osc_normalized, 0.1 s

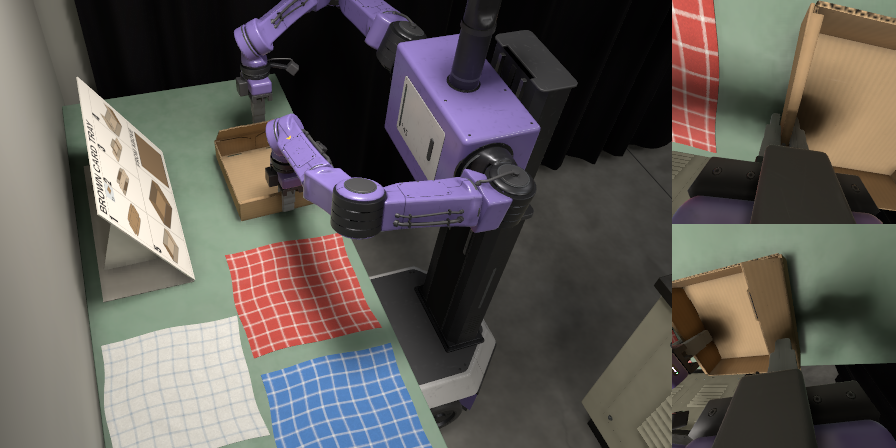R 404 -301 112, 0 13 -99, 3 -99 -13, 0. L 394 -88 24, 0 3 -100, 4 -100 -3, 13. Base. Camera 706 937 1185, -26 -60 -75, -94 33 7

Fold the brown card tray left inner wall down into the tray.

[0.000, 0.011, -0.009, -0.024, -0.003, -0.001, 1.00, 0.000, 0.000, 0.000, 0.000, 0.000, 0.000, 0.84, 0.000, 0.000, 0.000]
